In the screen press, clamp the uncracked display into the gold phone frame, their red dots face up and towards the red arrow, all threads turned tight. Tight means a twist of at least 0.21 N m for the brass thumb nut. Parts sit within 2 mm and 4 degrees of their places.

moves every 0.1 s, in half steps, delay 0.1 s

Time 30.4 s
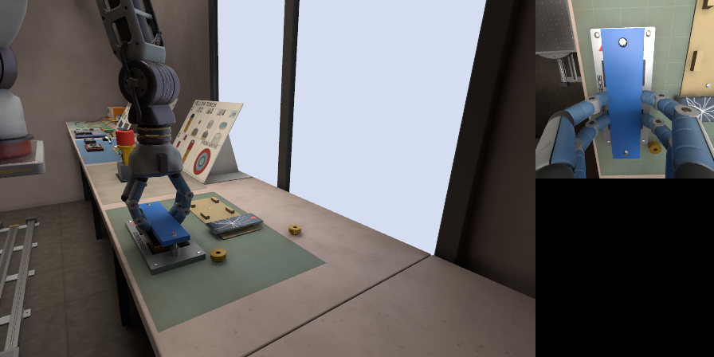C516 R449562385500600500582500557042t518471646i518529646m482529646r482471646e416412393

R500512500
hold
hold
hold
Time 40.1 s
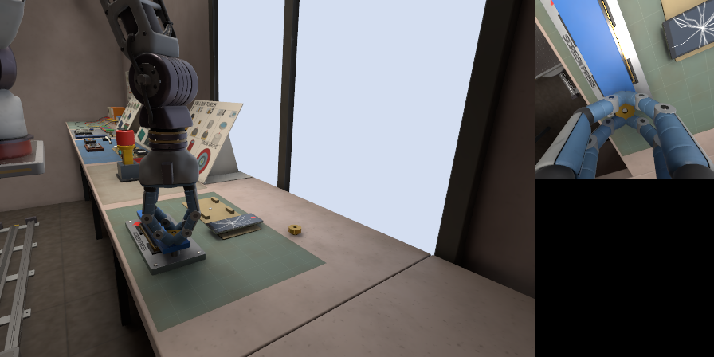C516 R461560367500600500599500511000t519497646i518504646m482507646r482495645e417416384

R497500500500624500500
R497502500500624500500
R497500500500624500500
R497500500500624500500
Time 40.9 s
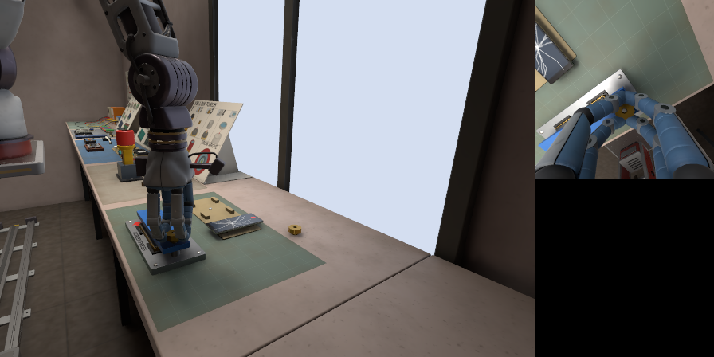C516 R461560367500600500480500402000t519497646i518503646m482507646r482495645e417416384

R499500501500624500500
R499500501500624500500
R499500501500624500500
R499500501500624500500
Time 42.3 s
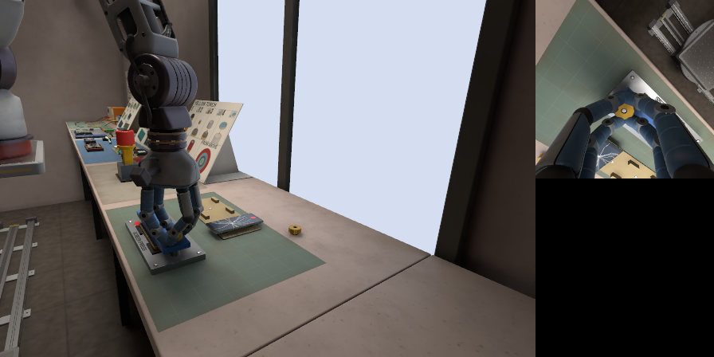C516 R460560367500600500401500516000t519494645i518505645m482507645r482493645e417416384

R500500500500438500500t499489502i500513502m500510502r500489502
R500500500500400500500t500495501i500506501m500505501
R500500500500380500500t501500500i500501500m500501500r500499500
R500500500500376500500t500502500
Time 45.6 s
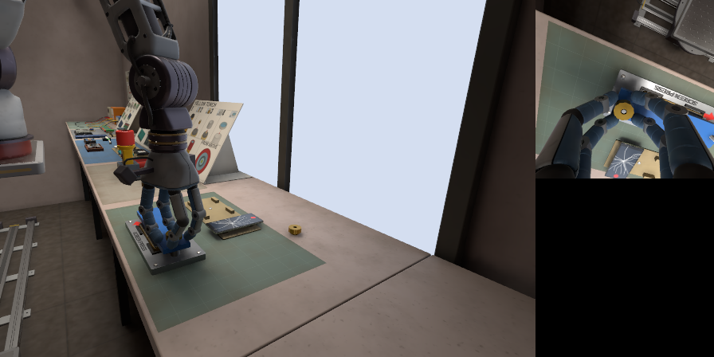C516 R460560367499600499415500552016t519485647i518516646m482516647r482484647e417416384

R500500500500504500500t500506500i500495500m500494500r500505500
R500500500500504500500t500506500i500495500m500494500r500505500
R500500500500506500500t500506500i500495500m500494500r500506500
R500500500500508500500t500500499i500495500m500494499r500506499
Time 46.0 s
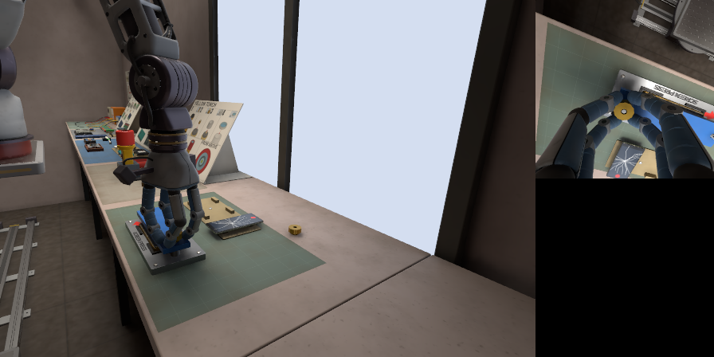C516 R461560367500600499416500554003t519491647i518510647m482510647r482489647e417416384

R500500500500520500500i500495500m500499499r500506499
R500500500500558500500t500506498i500496498m500494497r500506497
R500500500500598500500t500513496i500488494m500485493r500514493
R499500499500620500500t500515494i500486492m500481491r500517491
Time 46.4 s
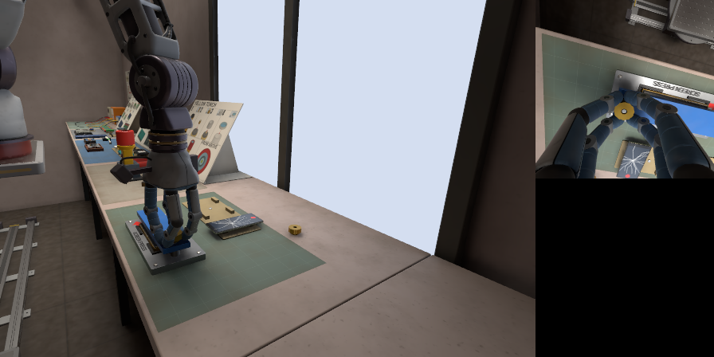C516 R461560367499600500435500576000t519493647i518506646m482508647r482493647e417417384

R497500500500624500500i500485492
R497500500500626500500t499514493i500482490m500483491r500516491
R497498500500626500500t499513493i500482490m500482490r500517490
R497498500500626500500i500481489m500481490r500518490
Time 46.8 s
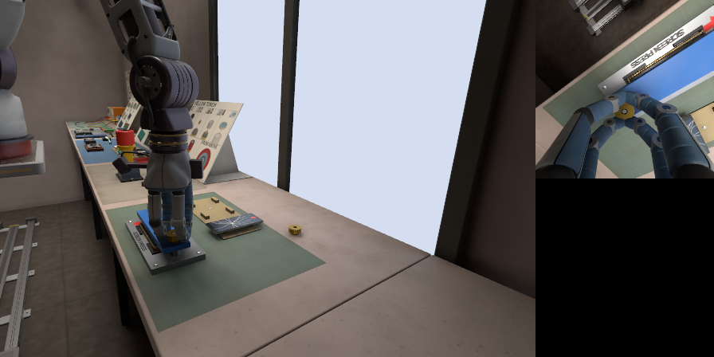C516 R461560367500600500518500598000t520498645i518505645m482502645r482497645e417417384

R497498500500626500500t499513493
R497498500500626500500m500481489
R497498500500626500500i500480489
R497498500500626500500
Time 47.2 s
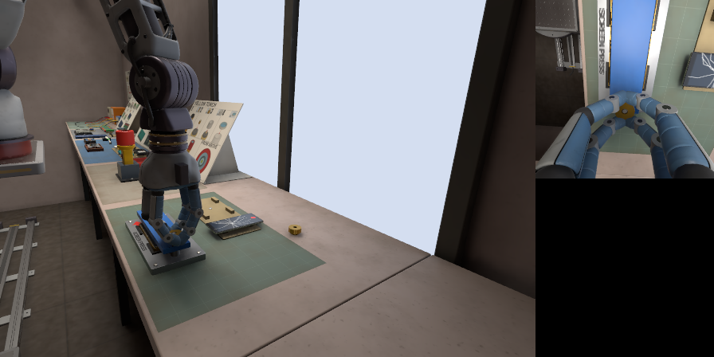C516 R461560367500600500588500547000t520498645i518505645m482503645r482497645e417417384

R497498500500626500500
R497498500500624500500r500519490
R499498501500624500500
R499498501500626500500t498513493
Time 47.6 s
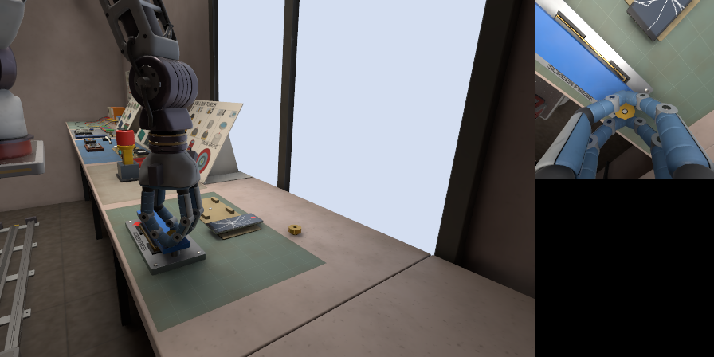C516 R461560367500600500592500461000t520499645i518505645m482503645r482497645e417417384

R499498501500626500500
R497498500500626500500
R497498500500626500500
R499498501500626500500
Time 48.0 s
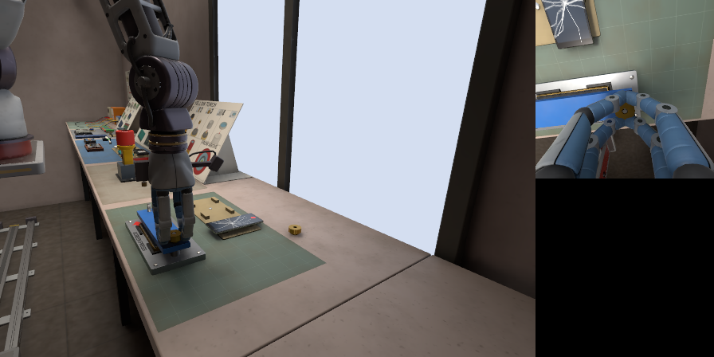C516 R461560367500600500527500404000t520498645i518505646m482503645r482497645e417417384

R499498501500626500500r500519489
R499498501500626500500
R497498500500624500500
R497498500499624501500
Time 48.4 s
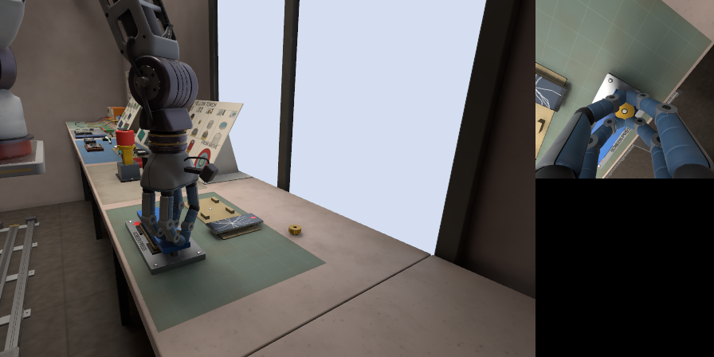C516 R461560367500600500442500419000t520498645i518505646m482502645r482497645e417417384

R499498501499626501500
R500498500500626500500m500481489
R500498500500618500500
R500498500500576500500
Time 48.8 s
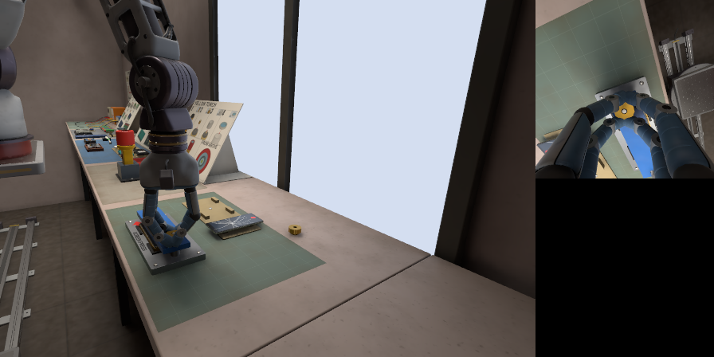C516 R461560367499600500400500494000t520497646i518505646m482502645r482496645e417417384

R500498500500530500500t499514492
Rt499510495i500486493m500487493r500513493
R499498499
Rt499509495m500488493
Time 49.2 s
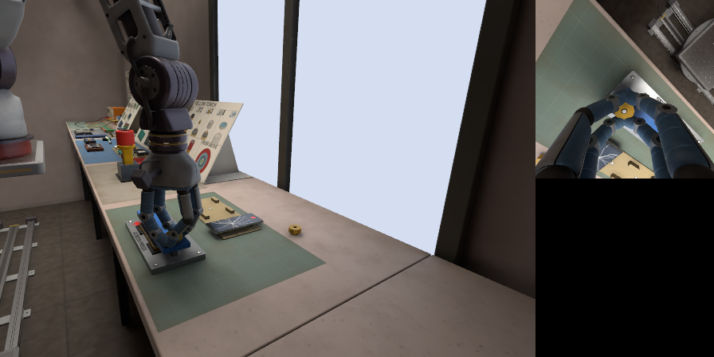C516 R461560367500600500401499517000t520497646i518505646m482502645r482496645e417417384

R499498499500498500500t499504497i500492496m500494496r500507496
R499498499500496500500t499494499i500503499m500506500r500496499
R500498500500490500500t499487501i500511501m500514502r500489501
R500498500500476500500t499486502i500512502m500515503r500487502
R500498500500438500500t499488502i500512502m500515503r500488502
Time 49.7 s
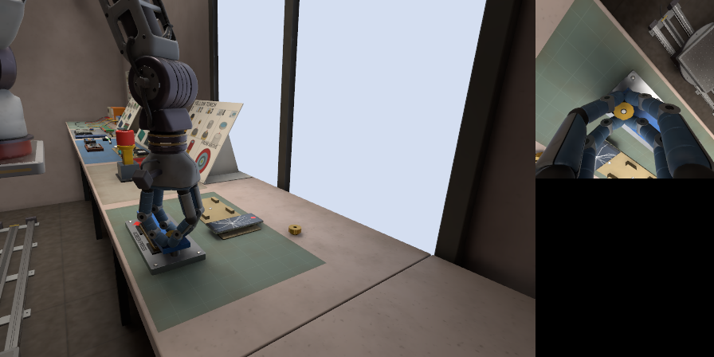C516 R461560367499600500400499509010t519487646i518513646m482512646r482488646e417417384

R500500500500400500500t499495501i500506501m500507501
R500500500500380500500t500499500i500501500m500501500r500499500
R500500500500376500500t500502500
R500500500500374500500
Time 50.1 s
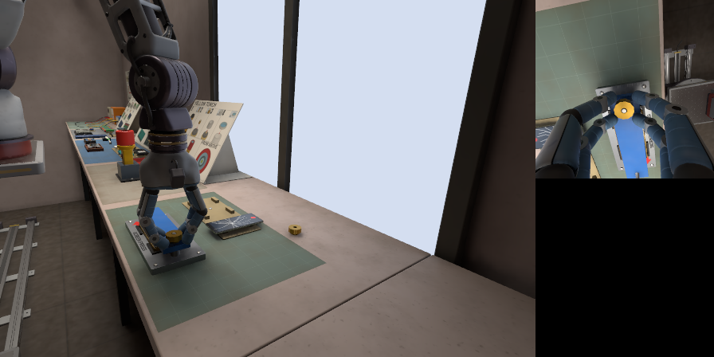C516 R460560367499600500417499445020t519482647i518518647m482518647r482482647e417417384

R500500500500374500500
R500500500500376500500r500501500
R500500500501376501500
R500500500501374501500
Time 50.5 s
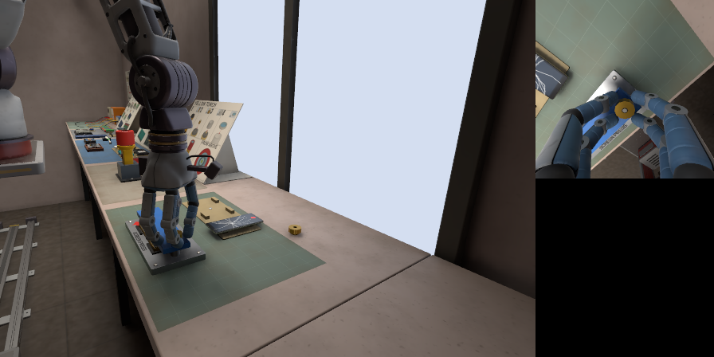C516 R460560367499600500502500400017t519484647i518517647m482517647r482483647e417417384

R500500500501374499500
R499500499501376499500
R499500499500376500500
R500500500500374500500
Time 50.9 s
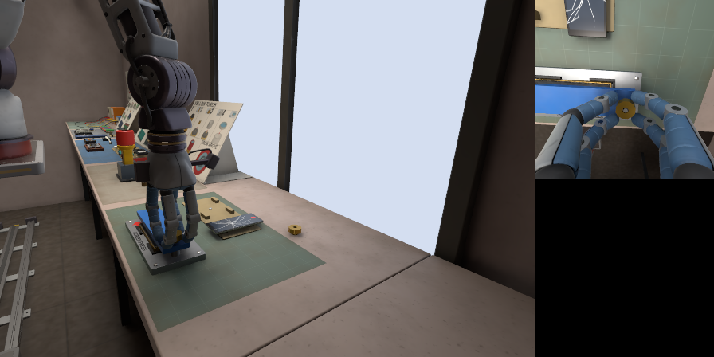C516 R460560367500600500579500439017t519484647i518517647m482517647r482483647e417416384

R501500501500374500500
R500500500500376500500
R500500500500376500500
R500500500501374501500
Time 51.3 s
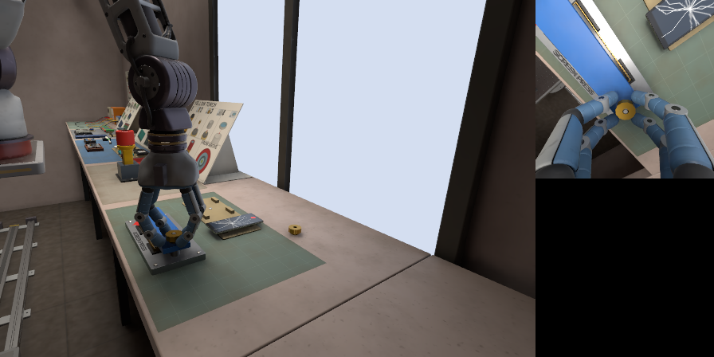C516 R460560367500600500599500512017t519484647i518517647m482517647r482483647e417416384

R500500500501374501500
R500500500500374500500
R500500500500376500500
R500500500500376500500
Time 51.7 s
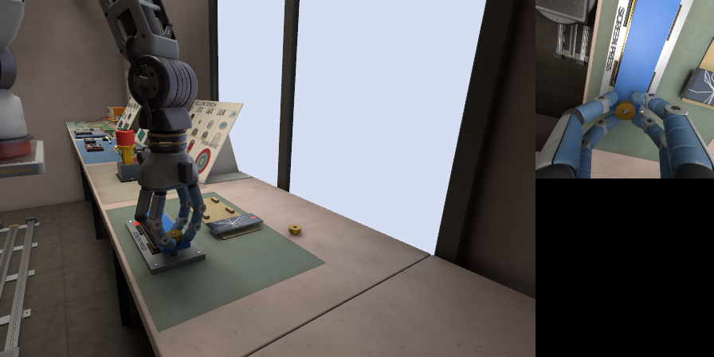C516 R460560367499600500542500591017t519484647i518517647m482517647r482483647e417416384

R500500500500374500500
R500500500500374500500
R500500500500374500500
R500500500500376500500
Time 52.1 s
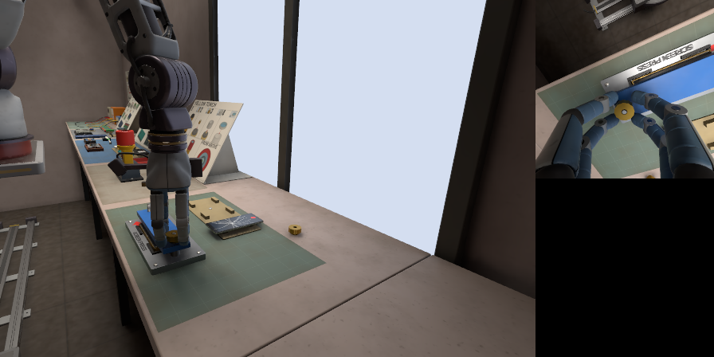C516 R460560367499600500455500590017t519484647i518517647m482517647r482483647e417416384

R500500500500384500500
R500500500500424500500
hold
hold
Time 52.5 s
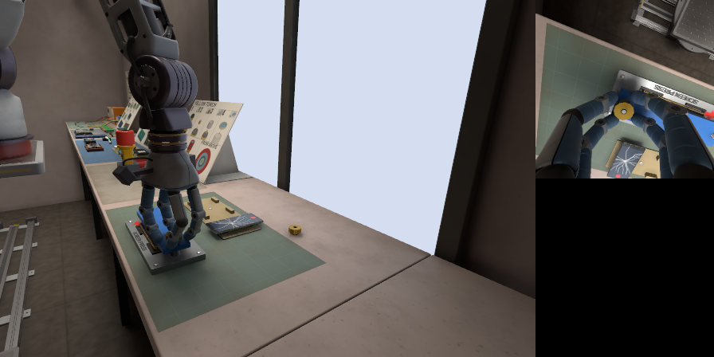C516 R460560367500600500415500552017t519484647i518517647m482517647r482483647e417416384

R500500500500500500500
hold
Rt500502500i500498500m500498500r500502500
Rt500506500i500495500m500494500r500505500
Ri500495500r500505500
R500500500500502500500t500506500i500494500m500494500r500505500
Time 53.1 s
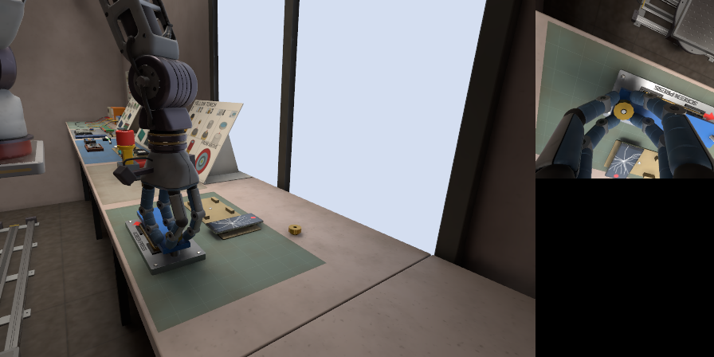C516 R460560367500600500415500552009t519488647i518514647m482513647r482487647e417416384

Rt500506500i500494500m500494500r500505500
R500500500500504500500t500506500i500494500m500494500r500506500
R500500500500506500500t500500499i500494500m500494500r500506500
R500500500500510500500t500501499i500497499m500497499r500504499
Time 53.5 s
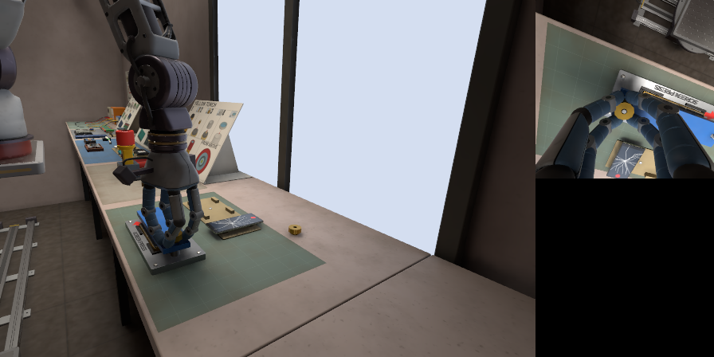C516 R461560367500600500416500555000t519492647i518508647m482509648r482490648e417416384

R500500500500520500500t500508497i500491496m500489495r500510495
R500500500500558500500t500515494i500484491m500482490r500518490
R500500500500598500500r500517491
R499498499500620500500t499511495i500485492m500484492r500516492
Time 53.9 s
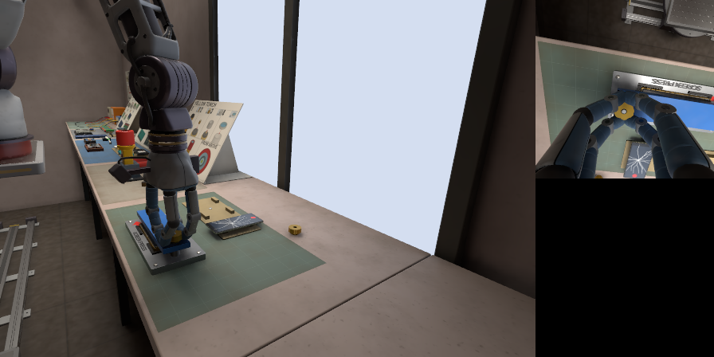C516 R461560367500600500443500582000t520497646i518504645m482503645r482496645e417417384

R499498499500624500500t499512494i500483491m500484492r500516492
R499498499500626500500t499513493i500481490m500482491r500517491
R497498500500626500500t499514492i500480489m500481489r500518490
R497498500500626500500
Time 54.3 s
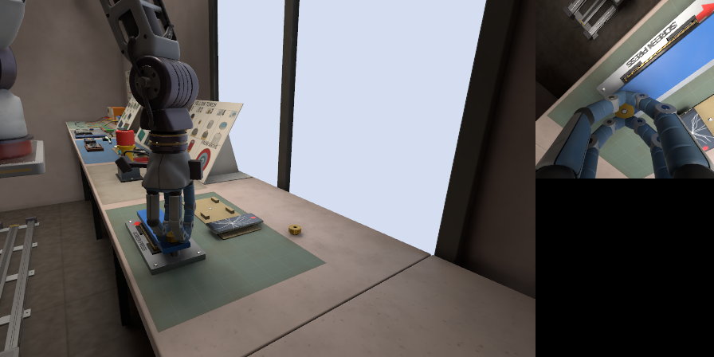C516 R461560367500600500529500596000t520498646i518504646m482502645r482497645e417417384

R497498500500626500500i500479488
R497498500500626500500
R497498500500626500500
R497498500500626500500r500519490
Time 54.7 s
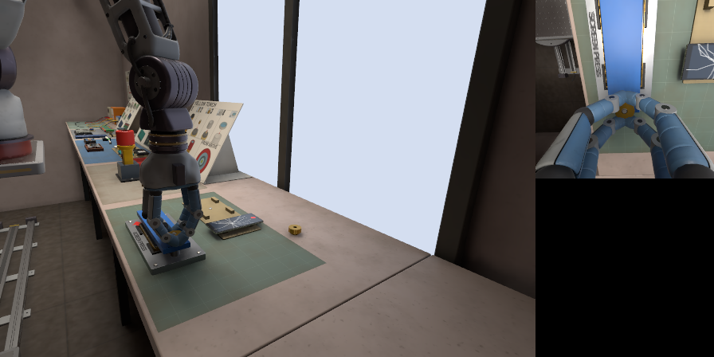C516 R461560367500600500593500538000t520498645i518505646m482503645r482497645e417417384

R497498500500626500500
R497498500500626500500
R497498500500626500500
R497498500500626500500r500519489
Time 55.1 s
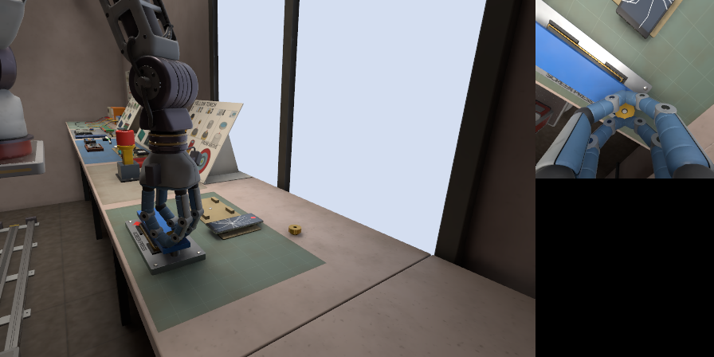C516 R461560367500600500587500451000t520498645i518505646m482503645r482497645e417417384

R497498500500626500500
R499498501500626500500
R499498501500626500500
R499498501500626500500
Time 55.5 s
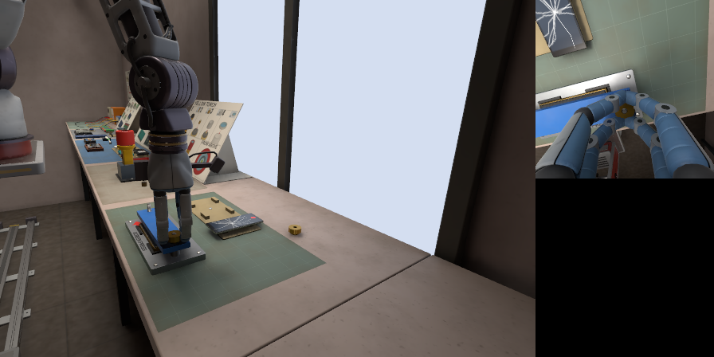C516 R461560367500600500516500401000t520498645i518505646m482502645r482497645e417417384

R499498501500626500500
R499498501500624500500
R499498501500624500500
R499498501500626500500
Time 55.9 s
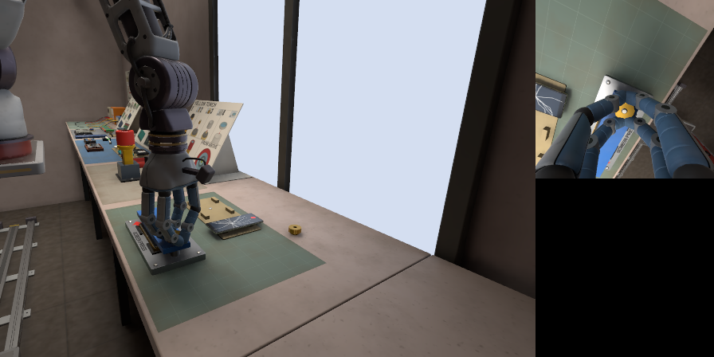C516 R461561367500600500433500425000t520498645i518505646m482502645r482497645e417417384

R500498500500626500500
R500498500500626500500
R500498500499618501500
R500496500499576501500
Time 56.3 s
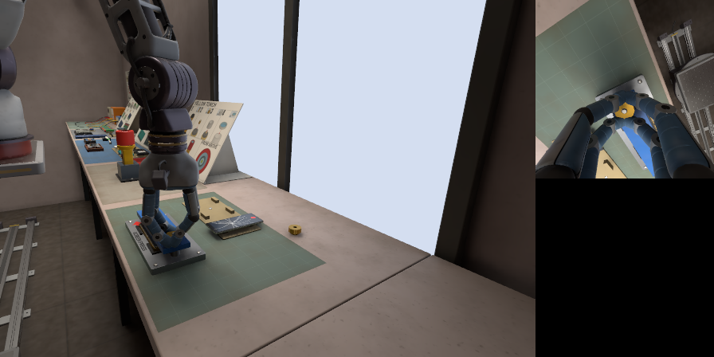C516 R461561367499600500400499504000t520498645i518505646m482502645r482496645e417417384

R499498499500530500500
hold
hold
R500498500500498500500i500479488r500519489
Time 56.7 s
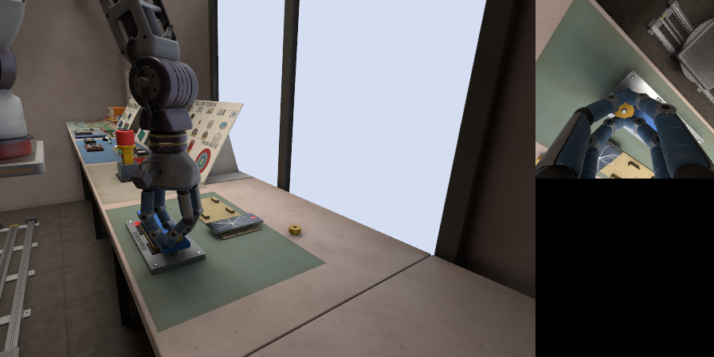C516 R461561367499600500402499517000t520497645i518505646m482502645r482496645e417417384

R500496500500494500500t499507495i500486492m500489493r500512493
R499498499500488500500t499495500i500501498m500503499r500498499
R499498499500476500500t499487501i500511500m500513501r500489501
R500496500500440500500t499485502i500513502m500516503r500487502
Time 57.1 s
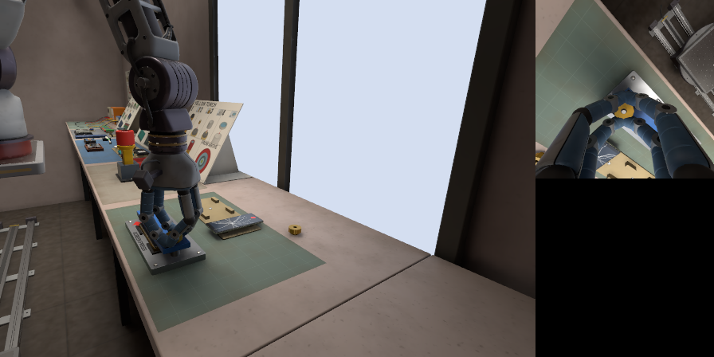C516 R460561367499600500400499509000t520493645i518506645m482504644r482493645e417417384

R500496500500400500500t498487502i500513502m500516503r500487502
R500500500500380500500t499494501i500507501
R500500500500376500500t500499500i500502500m500502500r500498500
R500500500500374500500t500502500i500499500m500498500r500501500
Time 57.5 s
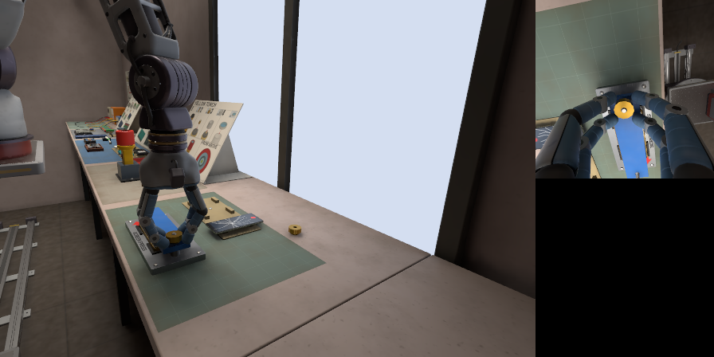C516 R460560367499600500423499436021t518481647i518518647m482519647r482481647e417416384

R500500500500374500500r500502500
R500500500501374501500
R500500500501374501500
R500500500501376499500
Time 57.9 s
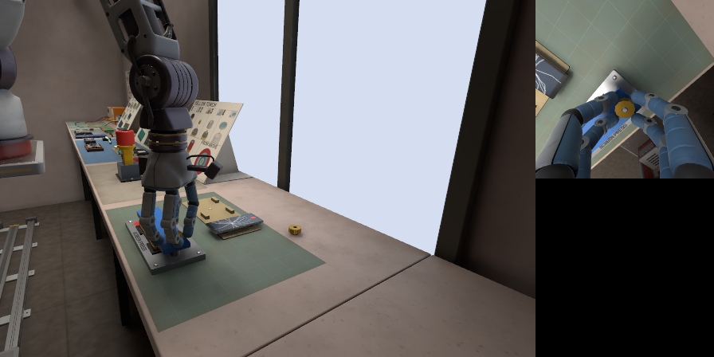C516 R461560367499600500491500400017t518483647i518517647m482517647r482483647e417416384

R499500499501376499500
R499500499500374500500
R500500500500374500500
R501500501500374500500
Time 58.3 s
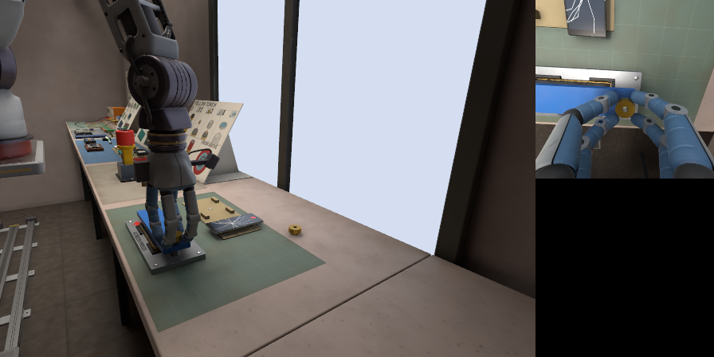C516 R460560367500600500579500439017t518483647i518517647m482516647r482483647e417416384

R500500500500376500500
R500500500500376500500
R500500500501374501500
R500500500501374501500
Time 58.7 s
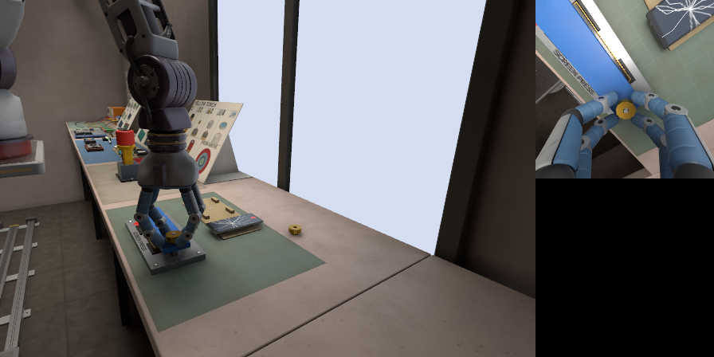C516 R460560367500600500597500524017t518483647i518517647m482516647r482483647e417416384

R500500500500374500500
R500500500500376500500
R500500500500376500500
R500500500500374500500
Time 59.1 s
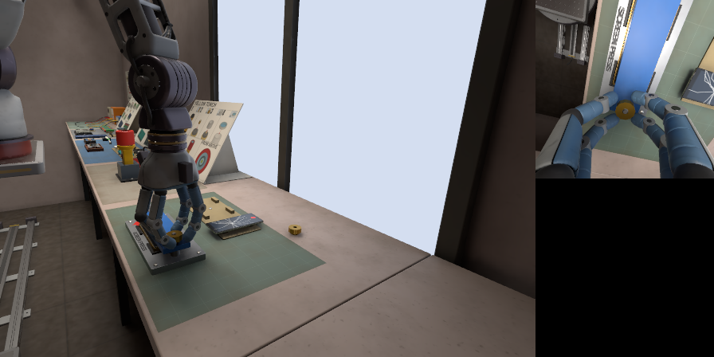C516 R460560367499600500542500591017t518483647i518517647m482516647r482483647e417416384

R500500500500374500500
R500500500500374500500
R500500500500376500500
R500500500500376500500
